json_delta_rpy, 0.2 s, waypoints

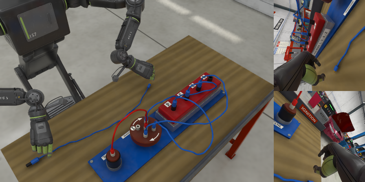R 544 -273 109, 9 -26 -96, 95 -26 16, 19, tips 15 23 124, 15 71 125, 6 43 74, -10 40 66, -21 39 59. L 498 330 93, -16 58 -80, -96 -27 0, 16, tips 15 -25 124, 15 -69 125, 6 -43 74, -10 -41 66, -22 -40 59. Base. Camera 1120 -314 1004, -49 44 -76, 67 75 0

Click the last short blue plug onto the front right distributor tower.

{"right": {"position": {"x": -25.6, "y": -25.3, "z": -13.0}, "rotation": {"roll": -8.3, "pitch": 4.1, "yaw": 3.8}, "thumb": {"thumb_x": 0.0, "thumb_y": -0.4, "thumb_z": -0.2}, "index": {"index_x": -0.1, "index_y": -0.3, "index_z": -0.1}, "middle": {"middle_x": -0.2, "middle_y": 0.0, "middle_z": 0.5}, "ring": {"ring_x": 0.0, "ring_y": 0.0, "ring_z": 0.2}, "little": {"little_x": 0.3, "little_y": 0.0, "little_z": 0.0}}, "left": {"position": {"x": -0.3, "y": -0.8, "z": -16.8}, "rotation": {"roll": 2.7, "pitch": 1.0, "yaw": -0.7}, "grip": 0.17, "thumb": {"thumb_x": -0.1, "thumb_y": -0.1, "thumb_z": 0.0}, "index": {"index_x": -0.2, "index_y": 0.5, "index_z": -0.1}, "middle": {"middle_x": -0.2, "middle_y": -0.2, "middle_z": 0.3}, "little": {"little_x": -0.3, "little_y": -0.2, "little_z": -0.5}}, "base": {"forward": 0.0, "left": 0.1, "turn_left": 0.0}}
